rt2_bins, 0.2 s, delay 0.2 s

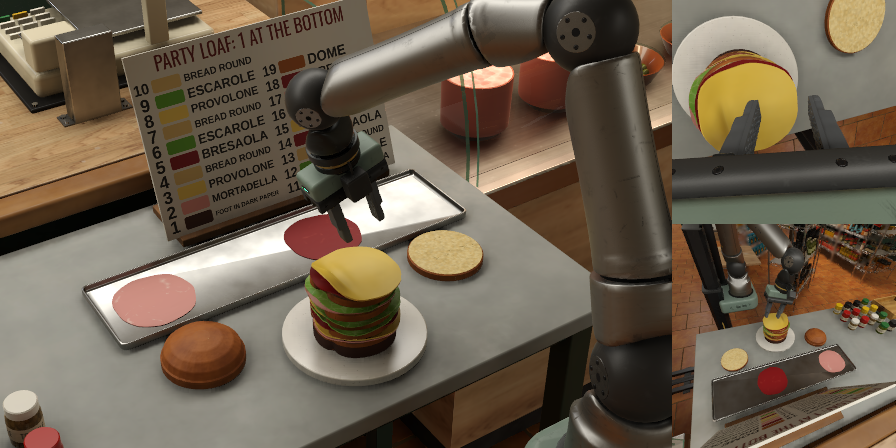R 122 -449 180, -30 0 -95, -95 0 30, 44. Camera 820 605 1070, -43 -69 -58, -85 53 -1

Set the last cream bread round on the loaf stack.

0 98 116 109 128 121 128 152
